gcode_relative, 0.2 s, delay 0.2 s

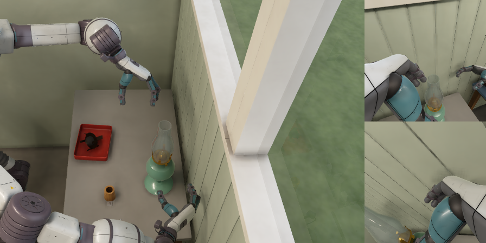R 858 -321 1035, -21 95 -21, 98 22 -2, 96, tips 22 0 153, 30 116 155, 6 116 154. L 706 -56 1248, 2 -43 -90, -100 -3 0, 90, tips 21 -2 153, 30 -113 155, 5 -113 155. Base. Camera 716 -1026 2292, 11 64 -76, 99 -5 10

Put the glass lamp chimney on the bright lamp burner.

T1 G91 G1 X0.1 Y-0.4 Z0.1 A0.0 B0.0 C0.0 S96.1
T2 G91 G1 X0.0 Y0.0 Z0.0 A0.0 B0.0 C0.0 S90.8
